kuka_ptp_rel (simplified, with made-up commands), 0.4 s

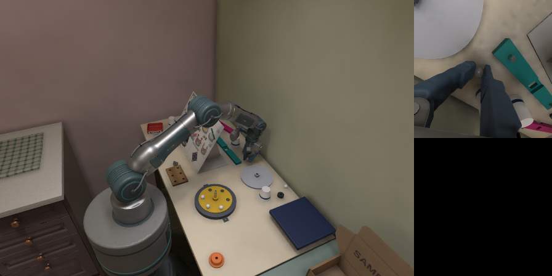R joints -26 58 68 9 56 -24, 629 332 16, -9 10 -99, -69 71 14, 16. Torso joints 150. Base. Camera 225 -744 1022, 13 78 -61, 99 -16 0

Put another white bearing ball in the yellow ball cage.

PTP_REL {A1 -0.08, A2 -0.47, A3 0.04, A4 -0.04, A5 0.40, A6 0.16}
GRIP(0.0)
